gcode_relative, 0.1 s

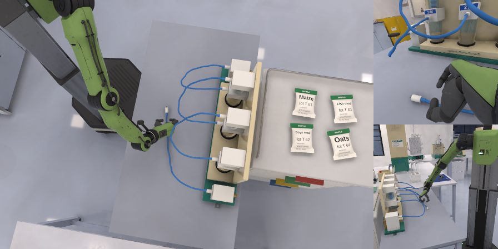R 96 -533 43, 40 49 -78, 77 -63 0, 14, tips 17 26 106, 17 68 108, 7 43 74, -10 40 66. Base. Camera -70 -879 1533, 15 17 -97, 74 -67 -1

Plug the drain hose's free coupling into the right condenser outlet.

G91 G1 X6.1 Y7.3 Z-6.1 A-0.3 B0.3 C0.0 S14.8
